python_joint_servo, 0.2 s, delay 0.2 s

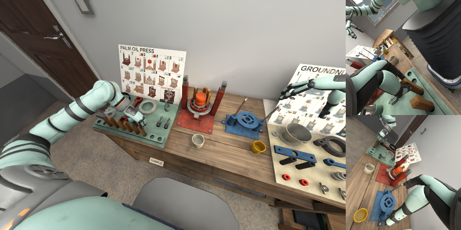R joints 56 81 -25 111 132 -87 9, 466 -253 294, -1 0 -100, 50 87 0, 81, tips 13 -10 103, 18 89 104, 3 90 105. L joints 15 65 -8 119 131 -99 -24, 348 271 107, -9 -2 -100, 1 100 -2, 2, tips 13 -28 104, 13 -47 106, 5 -37 59. Torso joints 216. Base. Head 18 46. Camera 150 25 569, 54 21 -82, 30 -95 -5
right.servo_j([0.986, 1.417, -0.435, 1.938, 2.301, -1.519, 0.158])
right.gripper.move(0.081)
right.move_thumb(0.013, -0.010, 0.103)
right.move_index(0.018, 0.089, 0.104)
right.move_middle(0.003, 0.090, 0.105)
left.servo_j([0.266, 1.131, -0.132, 2.072, 2.289, -1.727, -0.412])
left.gripper.move(0.002)
left.move_thumb(0.013, -0.028, 0.104)
left.move_index(0.013, -0.047, 0.106)
left.move_middle(0.005, -0.037, 0.059)
torso.move(0.216)
base.move(0.000, 0.000, 0.000)
head.move(0.313, 0.802)

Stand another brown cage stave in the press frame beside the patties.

right.servo_j([0.985, 1.415, -0.436, 1.936, 2.299, -1.519, 0.156])
left.servo_j([0.380, 1.193, -0.131, 2.151, 2.183, -1.569, -0.074])
left.gripper.move(0.000)
left.move_thumb(0.014, -0.038, 0.101)
left.move_index(0.016, -0.037, 0.102)
left.move_middle(0.005, -0.037, 0.055)
head.move(0.311, 0.802)
